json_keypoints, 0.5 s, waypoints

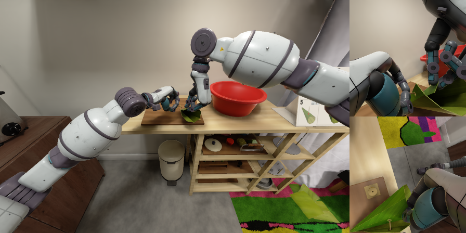R 735 -64 123, 33 48 -81, -70 -45 -56, 0, tips 22 51 152, 25 65 154, 9 56 78. L 789 -10 97, 33 -52 -78, -78 31 -54, 0, tips 24 -50 133, 27 -67 136, 9 -56 79. Base. Head 0 36. Camera 266 0 402, 81 0 -58, 0 -100 0
{"right": {"points": [695.1, -121.7, 220.2, 741.9, -59.2, 128.5, 727.9, -68.3, 117.4], "thumb": [21.8, 51.0, 151.8], "index": [25.0, 65.3, 154.2], "middle": [8.6, 55.7, 78.2]}, "left": {"points": [749.1, 52.7, 190.8, 781.4, -7.1, 91.4, 797.0, -13.2, 102.2], "thumb": [23.9, -50.4, 133.0], "index": [27.5, -66.5, 135.9], "middle": [8.9, -55.8, 78.6]}, "base": [0.0, 0.0, 0.000], "head": [0.000, 0.620]}

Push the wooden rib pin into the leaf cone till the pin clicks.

{"right": {"points": [696.2, -122.8, 219.7, 742.4, -59.6, 128.2, 728.4, -68.5, 117.2], "thumb": [30.0, 74.8, 141.1], "index": [30.0, 42.1, 143.1], "middle": [8.6, 55.8, 79.0]}, "left": {"points": [749.7, 57.6, 186.9, 782.3, -2.9, 88.0, 798.0, -8.9, 98.9], "thumb": [24.9, -53.5, 131.0], "index": [28.6, -62.6, 133.9], "middle": [8.9, -55.8, 79.6]}, "base": [-0.7, 0.5, -0.001]}
